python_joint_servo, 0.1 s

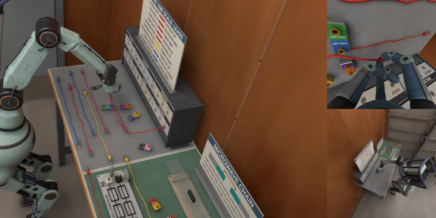R joints 7 14 113 47 39 -103, 477 56 63, 26 42 -87, 43 76 50, 18, tips 0 29 102, 12 1 143, -11 1 143. Torso joints 218. Base. Camera -18 -1400 1418, 36 64 -68, 92 -36 16
arm.servo_j([0.119, 0.243, 1.975, 0.827, 0.689, -1.805])
arm.gripper.move(0.018)
arm.move_thumb(0.000, 0.029, 0.102)
arm.move_index(0.012, 0.001, 0.143)
arm.move_middle(-0.011, 0.001, 0.143)
torso.move(0.218)
base.move(0.000, 0.000, 0.000)

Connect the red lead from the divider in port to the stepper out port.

arm.servo_j([0.183, 0.171, 1.965, 0.794, 0.706, -1.687])
arm.gripper.move(0.015)
arm.move_thumb(0.000, 0.029, 0.103)
arm.move_index(-0.008, 0.000, 0.131)
arm.move_middle(0.010, 0.000, 0.131)
